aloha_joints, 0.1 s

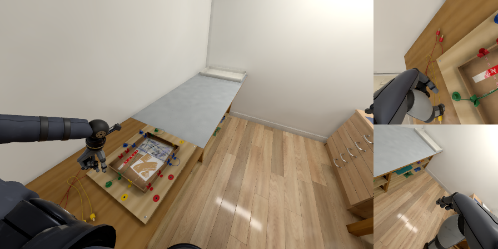R joints -1 128 26 112 113 -65 37, 460 -309 1279, 0 0 -100, 100 0 0, 96, tips 15 -12 123, 21 106 124, 4 106 125, -13 107 122, -28 104 102. L joints -7 105 -23 116 82 -83 114, 281 503 920, -33 -31 -89, 13 -95 28, 14, tips 15 -26 125, 15 -67 126, 6 -43 74, -10 -40 66, -21 -39 59. Torso joints 722. Base. Head 20 40. Camera 130 29 1444, 72 26 -64, 34 -94 0
[-0.129, 1.839, -0.396, 2.017, 1.433, -1.450, 1.998, 0.15, 0.015, -0.026, 0.125, 0.015, -0.067, 0.126, 0.006, -0.043, 0.074, -0.010, -0.040, 0.066, -0.021, -0.039, 0.059, -0.011, 2.231, 0.461, 1.947, 1.972, -1.128, 0.646, 1.00, 0.015, -0.012, 0.123, 0.021, 0.106, 0.124, 0.004, 0.106, 0.125, -0.013, 0.107, 0.122, -0.028, 0.104, 0.102, 0.722, 0.000, 0.000, 0.000, 0.347, 0.698]

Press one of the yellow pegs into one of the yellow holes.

[-0.127, 1.842, -0.434, 2.024, 1.484, -1.477, 2.127, 0.14, 0.015, -0.026, 0.125, 0.015, -0.067, 0.126, 0.006, -0.043, 0.073, -0.010, -0.040, 0.066, -0.021, -0.039, 0.059, -0.011, 2.231, 0.461, 1.947, 1.972, -1.128, 0.646, 1.00, 0.015, -0.012, 0.123, 0.021, 0.106, 0.124, 0.004, 0.106, 0.125, -0.013, 0.107, 0.122, -0.028, 0.104, 0.102, 0.722, 0.000, 0.000, 0.000, 0.347, 0.698]
